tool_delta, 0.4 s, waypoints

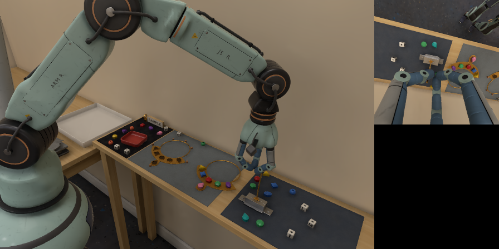R 181 455 547, -1 100 0, -56 0 83, 3, tips 0 -14 142, 6 4 140, -6 4 140. Camera 608, 0 50 86, 100 0 0

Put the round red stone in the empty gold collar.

R389565594501499489528t500489504i514509506m486509506
